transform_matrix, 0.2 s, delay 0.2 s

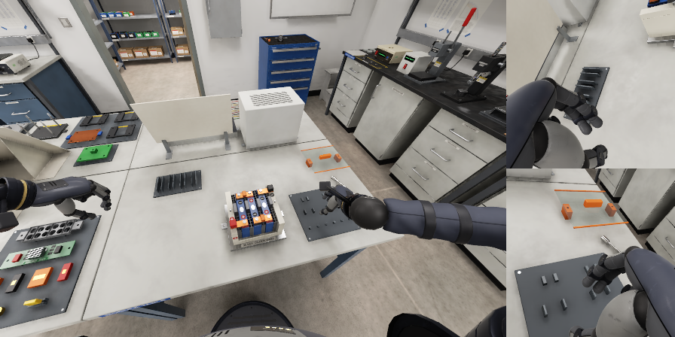R 439 -269 133, 17 24 -96, 83 -55 1, 47, tips 15 16 125, 24 77 125, 6 78 125, -10 40 66, -21 39 60. L 392 400 243, -1 0 -100, -82 57 0, 19, tips 15 -30 124, 24 -64 125, 7 -64 125, -10 -40 66, -22 -39 60. Base. Camera 129 -4 675, 67 -4 -74, -5 -100 0
right matrix: 0.527 0.832 0.172 0.439 0.797 -0.555 0.240 -0.269 0.295 0.010 -0.955 0.133; gripper: 0.047; thumb: 0.015 0.016 0.125; index: 0.024 0.077 0.125; middle: 0.006 0.078 0.125; ring: -0.010 0.040 0.066; little: -0.021 0.039 0.060
left matrix: -0.574 -0.819 -0.006 0.392 -0.819 0.574 -0.002 0.400 0.005 0.004 -1.000 0.243; gripper: 0.019; thumb: 0.015 -0.030 0.124; index: 0.024 -0.064 0.125; middle: 0.007 -0.064 0.125; ring: -0.010 -0.040 0.066; little: -0.022 -0.039 0.060
base: 0.000 0.000 0.000

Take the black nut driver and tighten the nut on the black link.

right matrix: 0.636 0.701 0.323 0.455 0.630 -0.713 0.309 -0.380 0.447 0.007 -0.895 0.108; gripper: 0.043; thumb: 0.015 0.018 0.125; middle: 0.006 0.075 0.125; little: -0.021 0.039 0.059
left matrix: -0.574 -0.819 -0.006 0.392 -0.819 0.574 -0.001 0.400 0.004 0.005 -1.000 0.243; middle: 0.007 -0.063 0.125; little: -0.021 -0.039 0.060
